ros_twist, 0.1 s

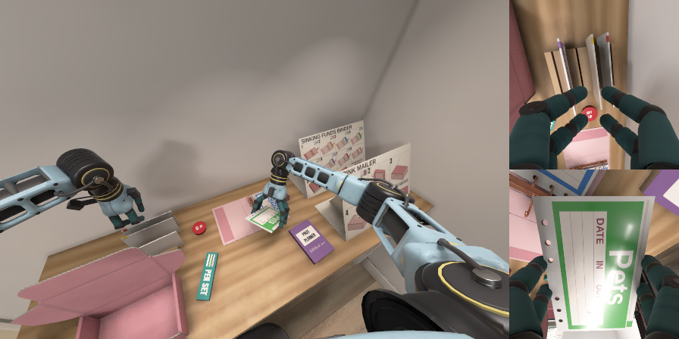R 447 -195 918, -40 37 -84, -77 -63 9, 100, tips 19 -58 132, 19 58 132, -19 58 132, -19 -58 132. L 521 224 1033, 17 6 -98, 98 3 18, 14, tips 18 15 131, 19 -15 131, -19 -15 131, -19 15 131. Base. Camera 133 -28 1484, 69 -24 -68, -33 -94 0

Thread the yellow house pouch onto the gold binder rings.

right_twist: {linear: {x: 0.075, y: -0.070, z: 0.011}, angular: {x: -0.13, y: -0.37, z: 0.55}}
right_gripper: {position: 0.085}
right_thumb: {thumb_x: 0.000, thumb_y: 0.000, thumb_z: 0.000}
right_index: {index_x: 0.000, index_y: 0.000, index_z: 0.000}
right_middle: {middle_x: 0.000, middle_y: 0.000, middle_z: 0.000}
right_ring: {ring_x: 0.000, ring_y: 0.000, ring_z: 0.000}
left_twist: {linear: {x: 0.037, y: 0.141, z: -0.100}, angular: {x: -0.09, y: 0.37, z: 0.18}}
left_gripper: {position: 0.014}
left_thumb: {thumb_x: 0.000, thumb_y: 0.000, thumb_z: 0.000}
left_index: {index_x: 0.000, index_y: 0.000, index_z: 0.000}
left_middle: {middle_x: 0.000, middle_y: 0.000, middle_z: 0.000}
left_ring: {ring_x: 0.000, ring_y: 0.000, ring_z: 0.000}
cmd_vel: {linear: {x: 0.000, y: 0.000}, angular: {z: 0.00}}
